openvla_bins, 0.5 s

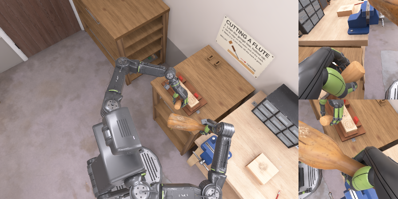R 301 187 1232, -35 62 70, 22 -67 71, 0, tips 14 46 120, 21 48 124, 4 44 121, -12 46 118, -27 55 108. L 190 31 1412, -14 73 67, -90 -37 22, 32, tips 15 -23 124, 21 -70 125, 4 -69 125, -12 -65 122, -27 -66 109. Base. Camera 2278, -2 -42 -91

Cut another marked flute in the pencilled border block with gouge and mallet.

128 128 128 128 128 128 0 128 128 128 128 128 128 128 128 128 128 128 128 128 128 128 128 128 129 128 128 128 45 128 128 128 128 128 128 128 128 128 128 128 128 128 128 128 128 128 128
